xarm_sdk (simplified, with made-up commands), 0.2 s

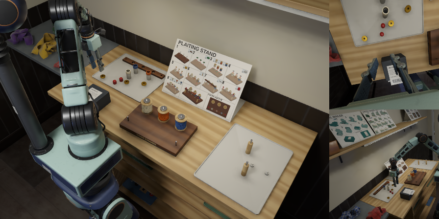R 434 384 177, 6 -4 -100, 7 -100 5, 42. Base. Camera -352 -660 1103, 56 43 -71, 60 -80 -1
arm.set_servo_cartesian([434.2, 383.7, 176.7, 177.2, -3.3, 4.1])
arm.set_gripper_position(258)
base.move(0.0, 0.0, 0.0)

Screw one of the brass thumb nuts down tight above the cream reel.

arm.set_servo_cartesian([438.3, 387.8, 153.7, 178.9, -1.5, 3.6])
